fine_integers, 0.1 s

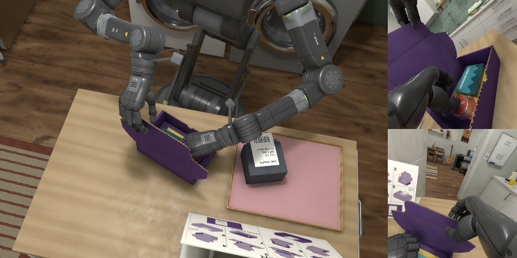R 560 78 1069, 19 36 -91, 98 -10 16, 25, tips 15 27 124, 21 68 125, 4 66 125, -12 66 122, -28 67 109. L 499 176 873, 21 -28 -94, -56 75 -35, 28, tips 15 -26 124, 21 -69 125, 4 -69 126, -12 -70 122, -27 -72 109. Base. Camera 985 389 1988, -45 -18 -87, -46 89 5
56001,7806,106886,-21491,-20136,-5884,2475,1486,2716,12428,2094,6763,12512,374,6620,12530,-1233,6609,12186,-2793,6717,10891,49868,17553,87285,-9363,28326,-5179,2759,1549,-2645,12437,2098,-6914,12513,417,-6893,12565,-1250,-6994,12203,-2749,-7168,10947,0,0,0

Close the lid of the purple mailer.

56155,7879,106726,-21503,-20123,-5907,1763,1486,3116,12428,2094,6363,12512,374,6120,12530,-1233,6009,12186,-2793,6217,10891,49535,17656,85915,-9345,28427,-5074,5125,1347,-246,12437,2095,-6915,12500,419,-6885,12568,-1253,-7024,12205,-2742,-7154,10946,-2,8,5
